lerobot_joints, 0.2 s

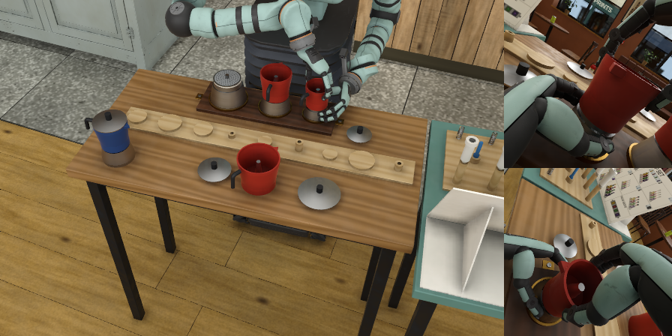R joints 74 19 -67 111 69 -90 75, 376 127 902, 0 0 -100, 60 80 0, 56, tips 13 7 104, 18 76 105, 3 75 105. L joints -24 4 -12 126 51 -21 42, 375 131 837, 54 -82 -20, -83 -55 0, 52, tips 13 -8 105, 18 -71 105, 3 -74 105. Torso joints 226. Base. Camera 1501 291 1788, -66 -20 -73, -28 96 -1
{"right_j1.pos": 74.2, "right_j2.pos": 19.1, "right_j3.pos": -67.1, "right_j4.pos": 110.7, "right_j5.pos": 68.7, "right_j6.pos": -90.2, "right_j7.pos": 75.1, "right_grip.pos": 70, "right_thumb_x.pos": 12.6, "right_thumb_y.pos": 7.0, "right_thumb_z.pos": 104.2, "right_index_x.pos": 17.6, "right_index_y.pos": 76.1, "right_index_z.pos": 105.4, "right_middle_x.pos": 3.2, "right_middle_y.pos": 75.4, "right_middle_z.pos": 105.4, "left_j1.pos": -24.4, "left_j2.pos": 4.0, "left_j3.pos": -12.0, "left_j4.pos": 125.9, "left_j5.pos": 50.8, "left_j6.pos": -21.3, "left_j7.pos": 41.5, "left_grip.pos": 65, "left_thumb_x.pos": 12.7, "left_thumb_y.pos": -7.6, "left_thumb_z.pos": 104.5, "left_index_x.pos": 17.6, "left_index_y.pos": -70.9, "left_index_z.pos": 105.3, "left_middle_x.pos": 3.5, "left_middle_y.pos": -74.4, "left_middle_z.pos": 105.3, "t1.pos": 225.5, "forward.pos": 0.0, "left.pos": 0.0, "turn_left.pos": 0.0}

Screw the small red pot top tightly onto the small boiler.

{"right_j1.pos": 75.5, "right_j2.pos": 13.6, "right_j3.pos": -69.2, "right_j4.pos": 110.4, "right_j5.pos": 69.2, "right_j6.pos": -110.9, "right_j7.pos": 108.2, "right_grip.pos": 51, "right_thumb_x.pos": 15.1, "right_thumb_y.pos": 37.7, "right_thumb_z.pos": 97.7, "right_index_x.pos": 16.9, "right_index_y.pos": 55.0, "right_index_z.pos": 104.1, "right_middle_x.pos": 3.2, "right_middle_y.pos": 63.9, "right_middle_z.pos": 104.1, "left_j1.pos": -24.4, "left_j2.pos": 4.0, "left_j3.pos": -11.9, "left_j4.pos": 125.8, "left_j5.pos": 50.8, "left_j6.pos": -21.2, "left_j7.pos": 41.5, "left_grip.pos": 47, "left_thumb_x.pos": 13.2, "left_thumb_y.pos": -38.6, "left_thumb_z.pos": 97.6, "left_index_x.pos": 16.8, "left_index_y.pos": -51.7, "left_index_z.pos": 102.3, "left_middle_x.pos": 3.6, "left_middle_y.pos": -63.3, "left_middle_z.pos": 103.6, "t1.pos": 225.6, "forward.pos": 0.0, "left.pos": -0.1, "turn_left.pos": 0.0}
